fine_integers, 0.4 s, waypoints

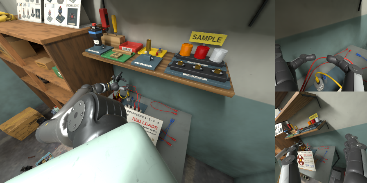R 407 -221 576, 51 86 -7, 80 -50 -34, 126, tips 0 -75 145, 23 74 147, 0 74 147, -23 74 147. L 326 679 307, 99 3 -16, -1 -97 -23, 26, tips 0 23 129, 23 -103 129, 0 -21 131, -23 -102 129. Base. Head 61 43. Camera 91 73 811, 35 64 -68, 88 -48 0
40681,-22114,57590,-17142,-6160,-13053,12610,0,-7534,14508,2303,7364,14673,0,7364,14674,-2303,7364,14674,32605,67860,30730,-22562,2326,-19224,2617,0,2294,12862,2303,-10287,12873,0,-2094,13060,-2303,-10234,12948,0,0,0,10672,7516

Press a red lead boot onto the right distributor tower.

40682,-22120,57590,-17124,-6148,-13055,12610,0,-7529,14510,2303,7360,14675,0,7360,14675,-2303,7360,14675,41977,60492,30400,-20661,8449,-17861,2634,0,2293,12869,2303,-10285,12935,0,-2075,13092,-2303,-10272,12928,5,3,1,10649,7514
